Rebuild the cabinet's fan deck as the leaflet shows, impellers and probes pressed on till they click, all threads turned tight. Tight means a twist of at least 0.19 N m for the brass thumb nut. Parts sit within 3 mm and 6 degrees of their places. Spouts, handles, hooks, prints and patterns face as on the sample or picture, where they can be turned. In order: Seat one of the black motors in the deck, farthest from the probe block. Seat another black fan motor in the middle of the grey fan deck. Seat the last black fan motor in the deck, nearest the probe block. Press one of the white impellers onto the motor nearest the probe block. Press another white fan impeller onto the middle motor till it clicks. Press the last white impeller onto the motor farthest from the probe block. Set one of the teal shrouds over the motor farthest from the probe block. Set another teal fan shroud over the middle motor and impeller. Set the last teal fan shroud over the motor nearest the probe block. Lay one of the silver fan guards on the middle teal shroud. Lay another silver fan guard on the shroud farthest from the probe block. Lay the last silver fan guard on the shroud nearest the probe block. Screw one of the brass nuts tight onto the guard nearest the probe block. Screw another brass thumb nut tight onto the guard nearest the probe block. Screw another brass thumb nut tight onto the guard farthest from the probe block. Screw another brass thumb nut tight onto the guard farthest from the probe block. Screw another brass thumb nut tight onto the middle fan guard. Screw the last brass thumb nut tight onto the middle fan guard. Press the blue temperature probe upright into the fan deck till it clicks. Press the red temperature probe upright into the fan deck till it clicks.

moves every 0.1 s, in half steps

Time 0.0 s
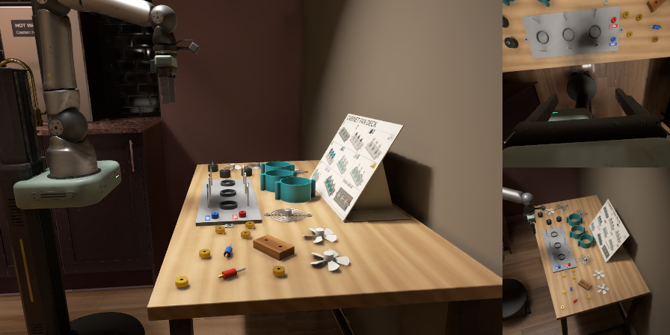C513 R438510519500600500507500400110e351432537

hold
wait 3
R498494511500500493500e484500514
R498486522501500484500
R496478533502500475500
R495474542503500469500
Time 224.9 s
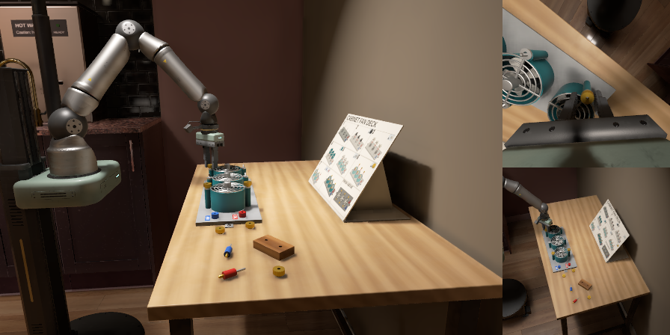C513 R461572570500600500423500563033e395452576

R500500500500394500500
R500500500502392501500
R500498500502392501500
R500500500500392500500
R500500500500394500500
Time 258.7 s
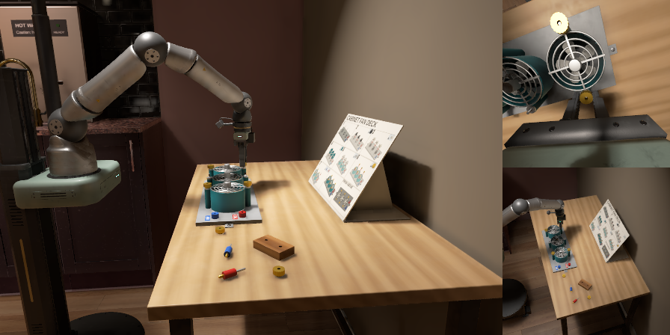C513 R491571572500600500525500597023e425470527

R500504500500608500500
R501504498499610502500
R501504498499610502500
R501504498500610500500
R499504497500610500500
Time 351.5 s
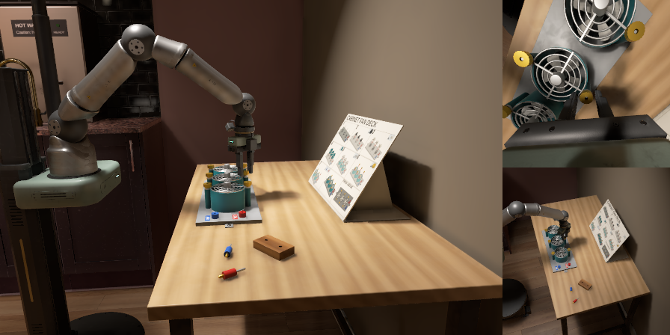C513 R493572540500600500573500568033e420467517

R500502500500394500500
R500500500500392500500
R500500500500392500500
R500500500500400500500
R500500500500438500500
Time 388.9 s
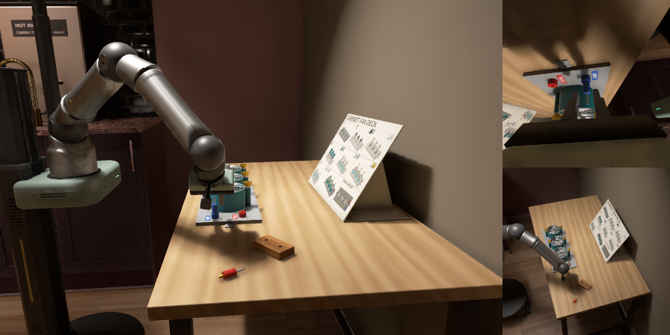C513 R473576480497574567400498499026e415482486

R520486401476536516500
R521504395474540515506
R523516392475544513500
R523518392476544511500
R522516393478544509500
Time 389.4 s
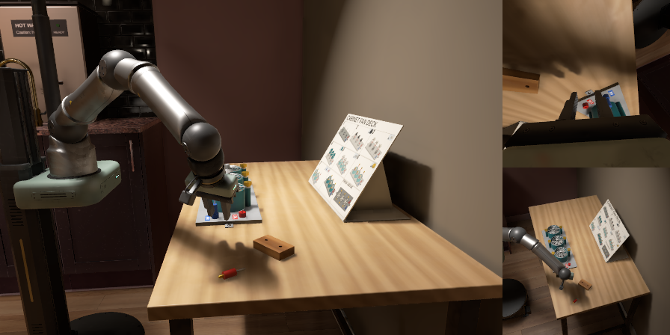C513 R479576451508587548408488538032e416488482

R523514392479546508500
R521514391480548506500
R523516392480548502500
R524516394482546498500
R521518400484544499500
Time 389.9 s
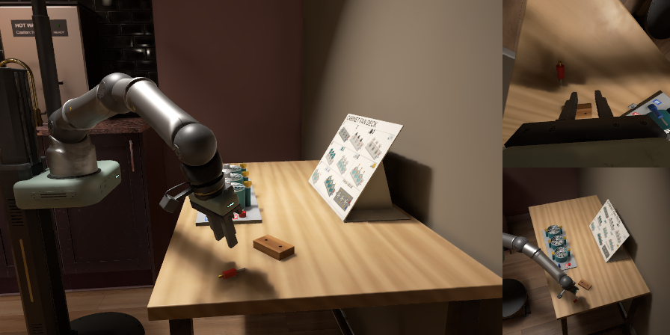C513 R485580422521595525434495575032e416503475

R515522427489532498500
R509522456492520497500
R504512479
hold
R501502498
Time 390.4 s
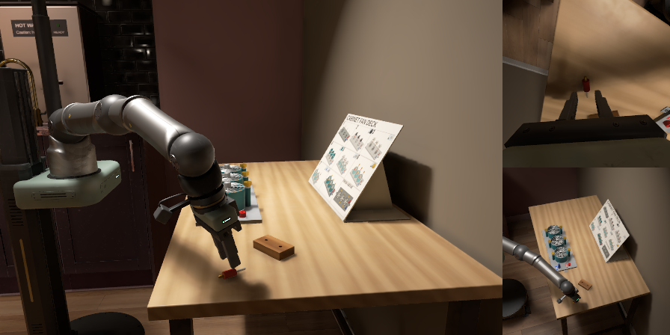C513 R487584411525596515448500585032e415514470

hold
hold
hold
R502516501501502498500
R502530501
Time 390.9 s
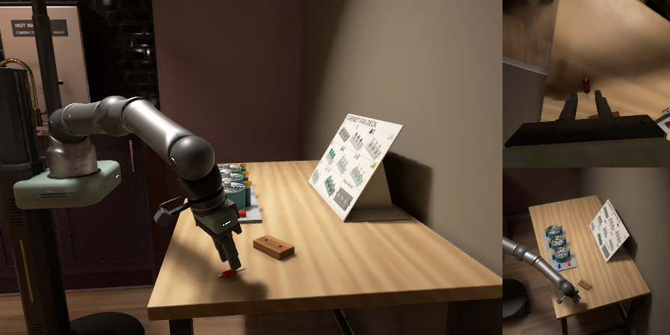C513 R488586411525596515449500586032e415515470

R500534500
R499526502
R500518500
R502508501
hold
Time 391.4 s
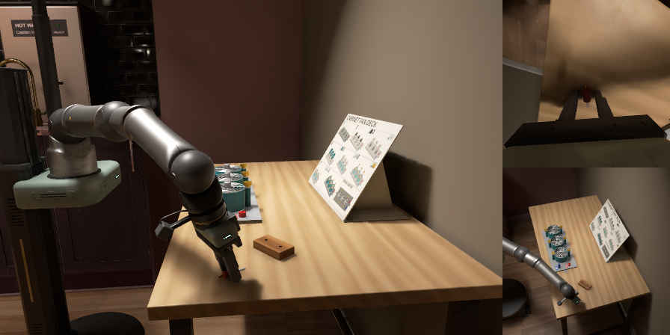C513 R488591411525596515449500586032e416518470

hold
R500500500500500500468
hold
hold
hold
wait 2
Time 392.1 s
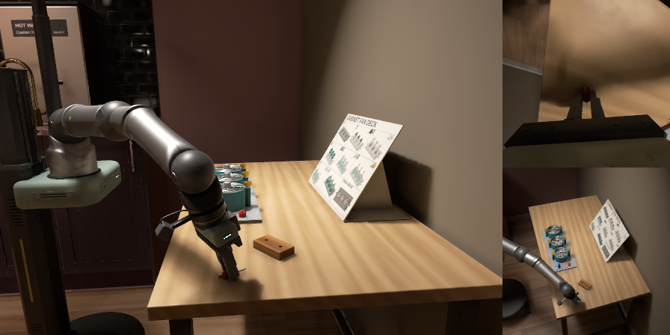C513 R488591411526596515449500586014e416518470

R491488499500496500500
R477476500500490500500
R453472499500482500500
R434478499500474500500
R426488501502472501500
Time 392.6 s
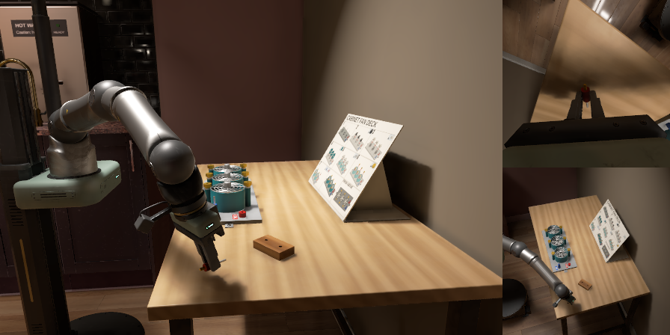C513 R476586410523595519436501577014e413506470

R432500502502474501500
R455514500500482500500
R479522499500492500500
R494522501
R500518500
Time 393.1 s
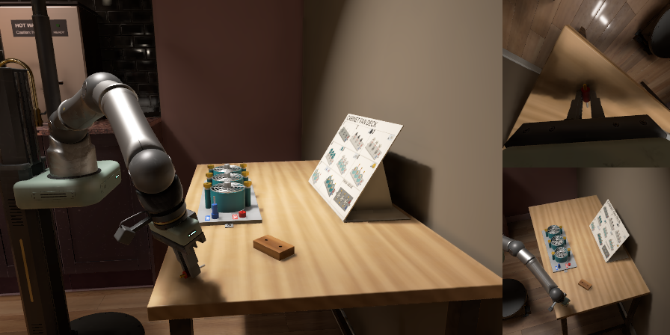C513 R468590411521595522428500569014e410501469

R500510500500500500500
R500506500
hold
hold
hold
R500500500500500500518
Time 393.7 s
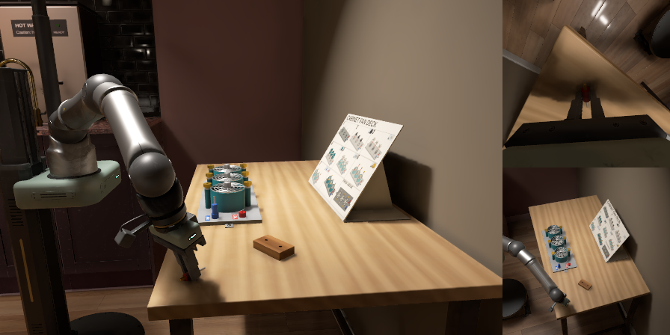C513 R468591411521595522428500569014e410502469

hold
hold
hold
hold
hold
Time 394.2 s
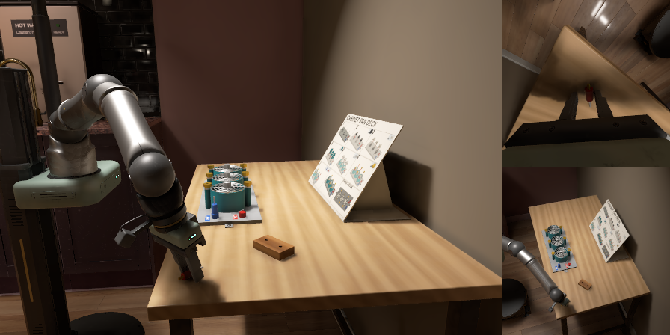C513 R468591411521595522428500569032e410502469

hold
hold
hold
hold
R500488500493500507500
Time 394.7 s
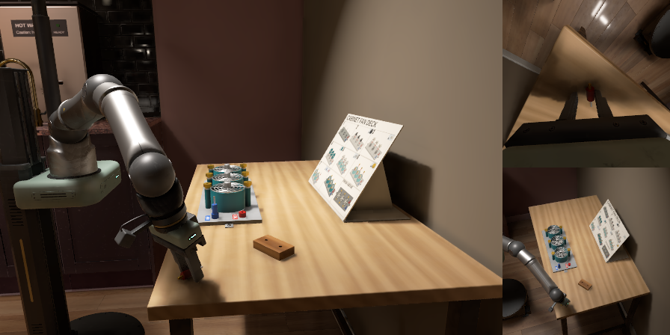C513 R468591411521595522428500569032e410502469

R498476499486500515500
R500472500472500525500
R498476496460500537496
R499476497456500543500
R496476495455500542500
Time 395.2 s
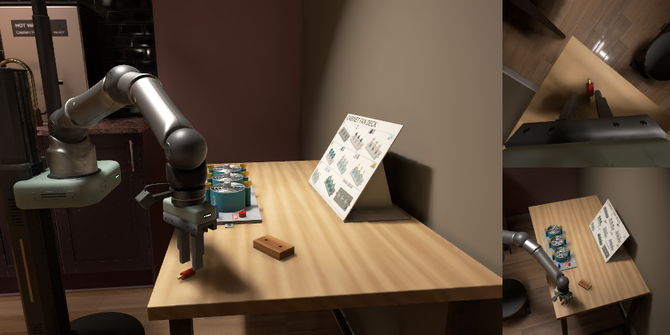C513 R467585410494600494428500569032e421497483

R496476495455500542500
R498472496453500544500
R499474497455500542500
R500476500458498540500
R500488500469498530500
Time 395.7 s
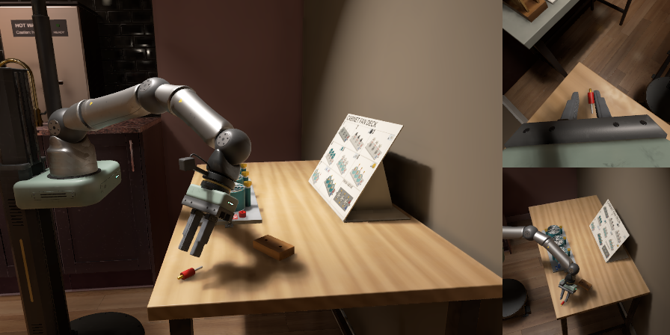C513 R467578409459580456427500569028e434505501

R500502500481500519500
R498506499490502508500
R500506500496500502500
hold
hold
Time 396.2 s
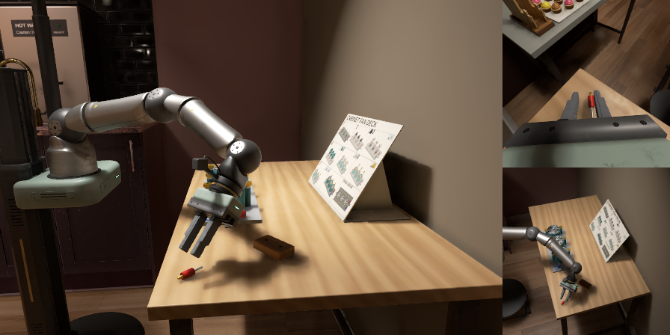C513 R467578409452571449427501569028e437511504

hold
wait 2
R496514502
R494528506
R493540507501502503500
R494544506
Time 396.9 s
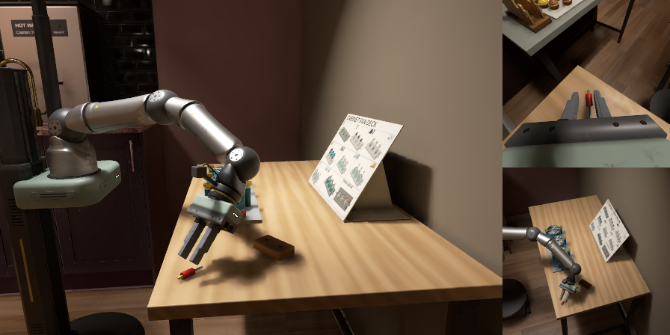C513 R466584410452571449428500569028e437513504

R496538502
R497526501
R500514500
R500506500
hold
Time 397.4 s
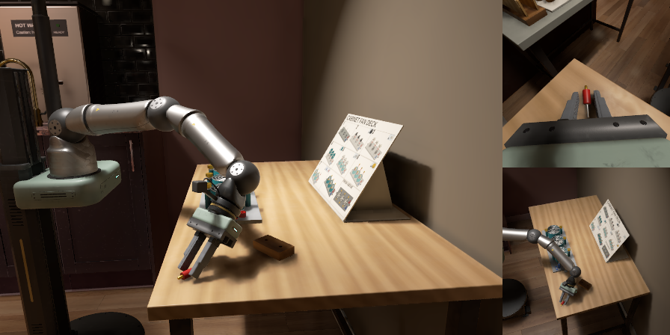C513 R465590411451571449428500569028e438517504

R500502500500500500472
R500500500
hold
hold
hold
hold
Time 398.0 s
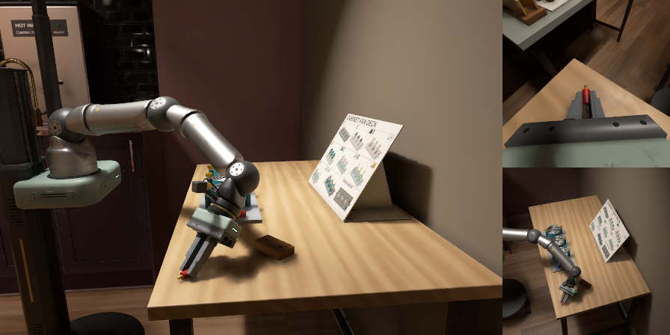C513 R465590411451571449428500569014e438517504

R503480511506498499500
R509462527517498496500
R520464558537494490500
R530480587555488485500
R535490602561486482500
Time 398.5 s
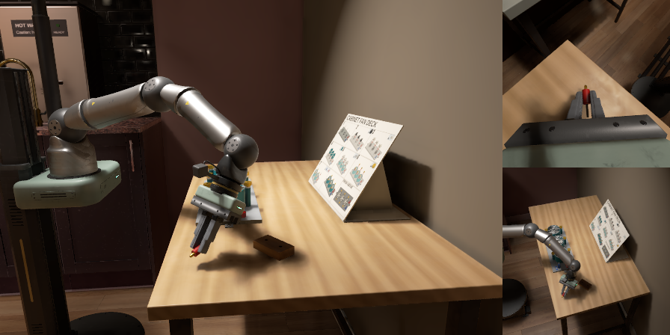C513 R470583426461587471422486561014e435503505

R537494606564486481500
R538496604563484478500
R537494606561482475500
R539492607560482472500
R537490606561484470500
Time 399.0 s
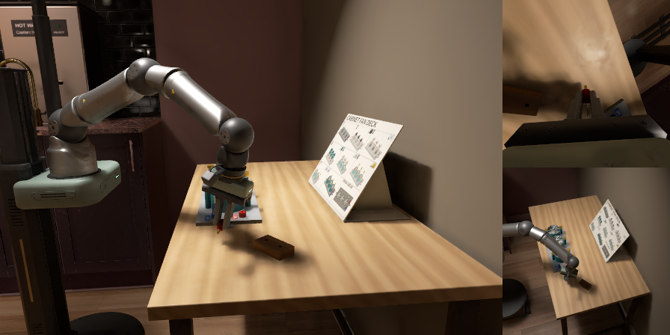C513 R479582452481597515411476538014e428491498

R538490604561484467500
R538488604557484465500
R538488604556486464500
R535488598551488464500
R526498571539492472500
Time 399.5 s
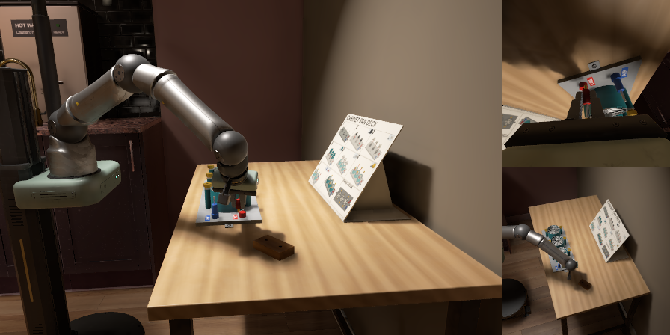C513 R490578482505576564401495514014e422489490

R516508546525494483500
R508512521514498490500
R503508507505500496500
hold
hold
hold
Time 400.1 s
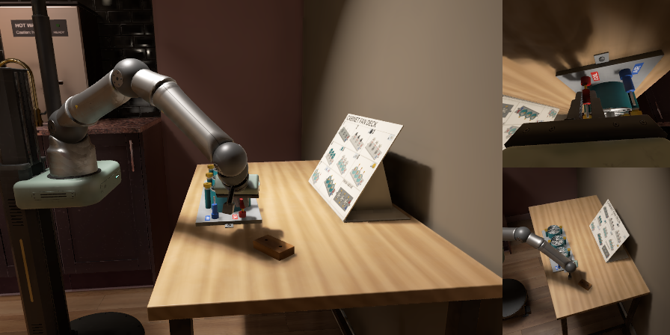C513 R492580486509570571401500512014e422492487

hold
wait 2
R498502499497500501500
R498506499
R499510502
R499512502
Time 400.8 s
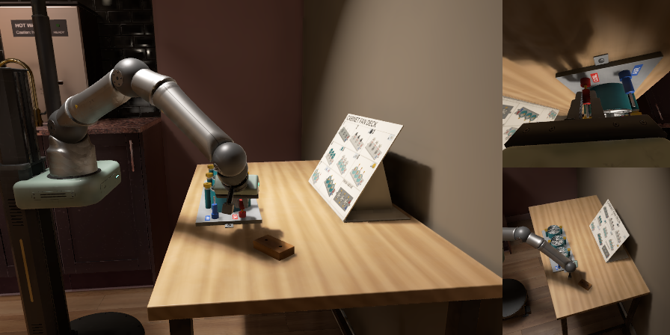C513 R492581486509571570401500512014e422492487

R500500500
hold
hold
hold
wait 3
R501498503503500499500
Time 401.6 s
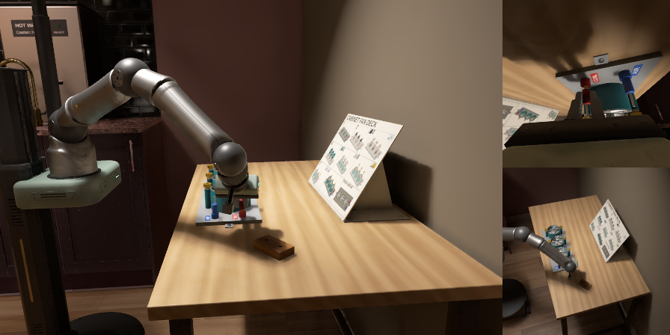C513 R492580486508571570401500512014e422492487

R500496504504500498500
R499500502
R500506500
R500510500502500501500
R500510500
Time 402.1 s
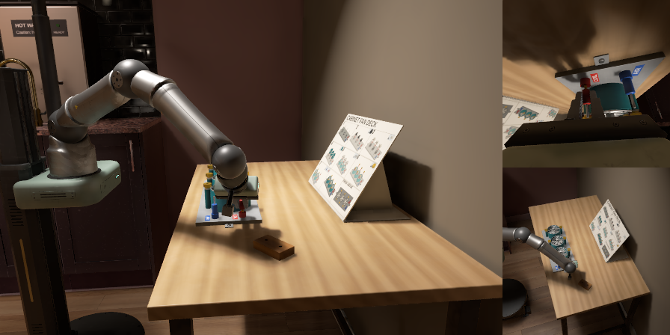C513 R491581486509569571401500512014e422492487

R500514500
R502516501
R500498500
R501496503
hold
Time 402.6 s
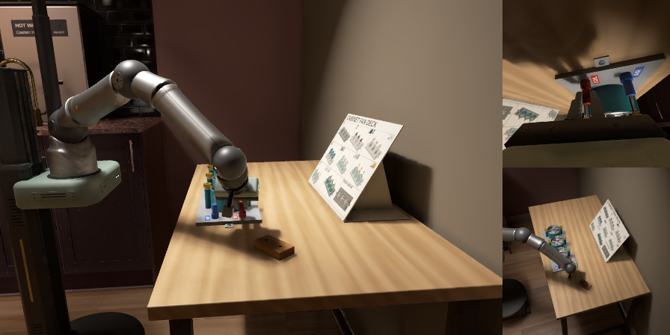C513 R492582486509570571401500512014e422493487

hold
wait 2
R501506503
R501514503
R501522503
R501528503
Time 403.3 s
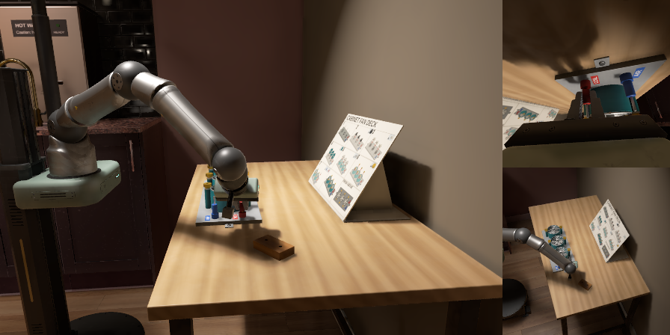C513 R492582486509569572401501512014e422494486

hold
R501526503
hold
hold
R501508503
R501500503
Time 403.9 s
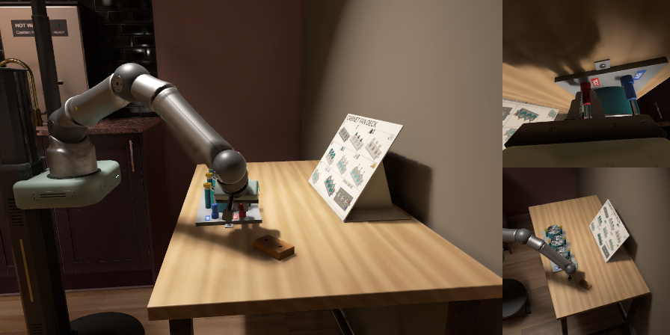C513 R492583486509569572401500512014e422495486

R501498503
R501498503498500499512
hold
hold
hold
hold
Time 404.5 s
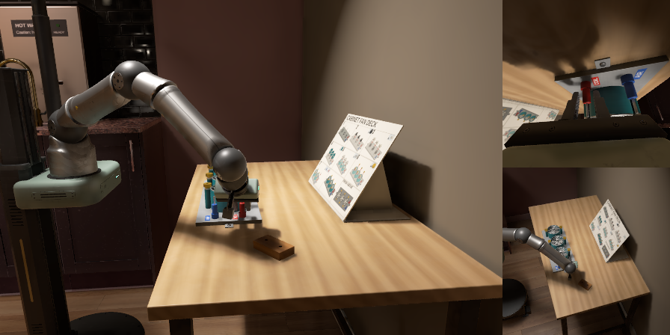C513 R492583487509570571401501512026e422493487

hold
R498476499
R497450501
R493426507494492494500
R489414517487484487500
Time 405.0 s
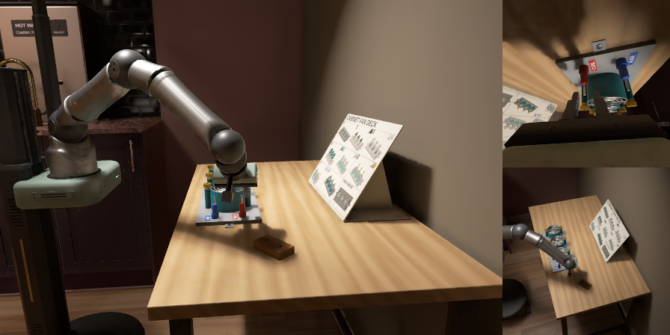C513 R491571488509572569400504508026e420486489

R480414528476472478500
R472424537469462474500
R469434542466454472500
R467442541465452473540
R466444540467450477540
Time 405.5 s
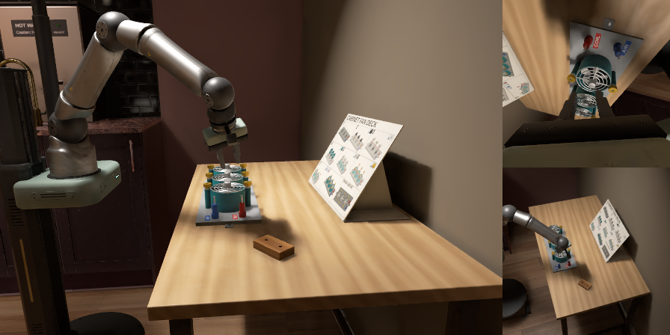C513 R482552498506588548410525465050e408460504

R467444541468450480540
R468444539466448483540
R468442539466446486535
R468442539469446490500
R466442540469446492500
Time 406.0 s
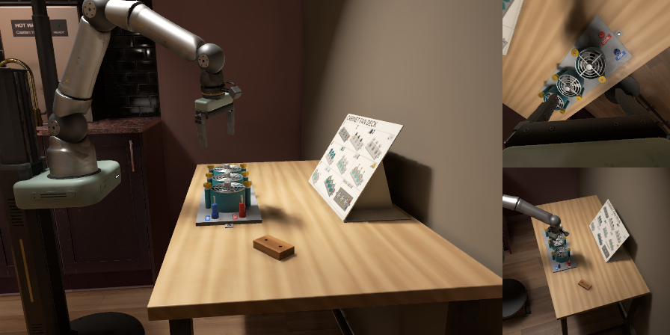C513 R473536509502598520444518419110e394445520

R468446539470446495500
R470452536471448498500
R479470527478460501500
R487488518487476501500
R494500506494490501500
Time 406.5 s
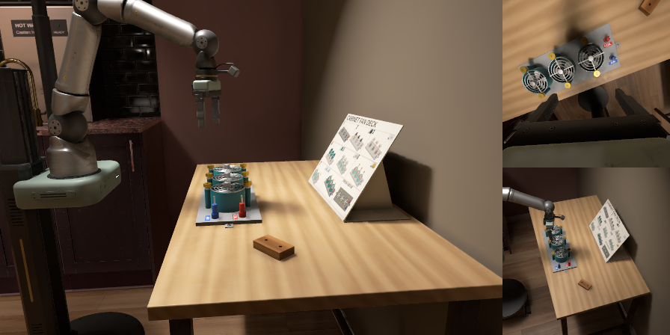C513 R467527516500600500477501403110e383438529

hold
hold
hold
hold
hold
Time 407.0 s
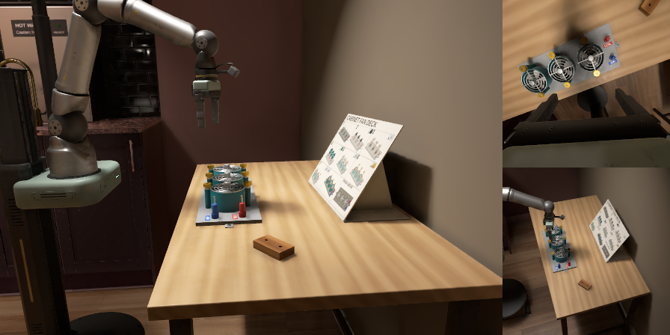C513 R467527516500600500477500403110e383438529

hold
hold
hold
hold
hold
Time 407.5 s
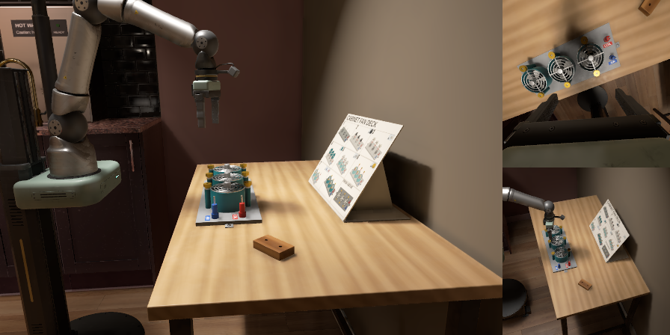C513 R467527516500600500477500403110e383438529

done
